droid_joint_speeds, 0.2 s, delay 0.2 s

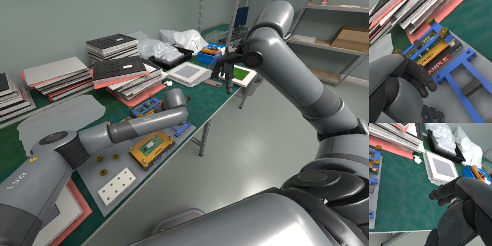R joints 25 71 3 133 67 -97 46, 504 -292 334, 0 0 -100, 100 0 0, 96, tips 17 -13 122, 29 106 123, 6 107 125, -18 107 121. L joints 70 20 -75 90 38 -100 110, 584 -58 109, -3 0 -100, -87 -50 2, 33, tips 17 -22 123, 26 -72 124, 6 -72 124, -13 -40 67. Torso joints 594. Base. Camera 125 -23 596, 63 -19 -75, -29 -96 0

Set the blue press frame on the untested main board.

[0.01, 0.00, -0.01, 0.01, 0.00, -0.01, 0.01, 0.00, 0.000, 0.000, 0.000, 0.000, 0.000, 0.000, 0.000, 0.000, 0.000, 0.000, 0.000, 0.000, 0.05, -0.40, -0.10, -0.74, 0.02, 0.31, -0.09, 0.64, 0.000, 0.000, 0.000, 0.000, 0.000, 0.000, 0.000, 0.000, 0.000, 0.000, 0.000, 0.000, 0.000, 0.000, 0.000, 0.00]
